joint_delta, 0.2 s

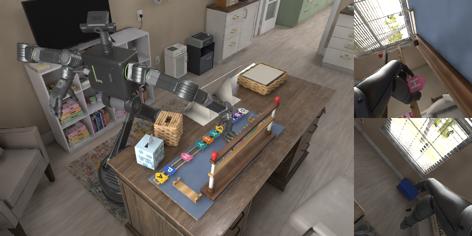R joints 120 7 -86 97 -99 94 -91, 429 77 1149, 0 0 -100, 100 0 0, 96, tips 15 -12 123, 21 106 124, 4 106 125, -13 107 122, -28 104 102. L joints 114 68 111 84 136 95 -30, 92 820 913, 29 87 -40, -95 31 0, 30, tips 15 -16 124, 15 -77 125, 6 -44 63, -10 -41 56, -22 -42 51. Torso joints 278. Base. Camera 1067 950 1838, -70 -35 -62, -43 90 -1

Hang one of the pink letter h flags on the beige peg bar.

L500500500500500500500501t500501500i500499500m500500503r500500501l500501501 B500500500
